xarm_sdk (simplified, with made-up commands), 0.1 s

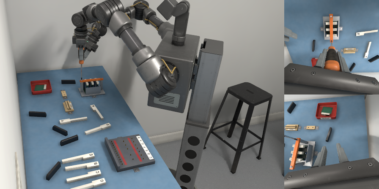R 638 -199 145, 36 46 -81, 78 -62 0, 30. L 565 -40 232, 0 0 -100, -38 92 0, 29. Base. Camera -79 1337 892, 17 -85 -50, -96 -25 9
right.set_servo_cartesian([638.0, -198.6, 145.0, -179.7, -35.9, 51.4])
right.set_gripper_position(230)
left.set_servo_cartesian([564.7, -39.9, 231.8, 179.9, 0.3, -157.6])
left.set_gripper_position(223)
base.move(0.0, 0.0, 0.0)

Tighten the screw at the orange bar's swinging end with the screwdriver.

right.set_servo_cartesian([638.4, -198.9, 144.8, -179.6, -35.9, 51.4])
left.set_servo_cartesian([565.0, -40.0, 239.6, 180.2, -0.1, -146.1])
left.set_gripper_position(2)
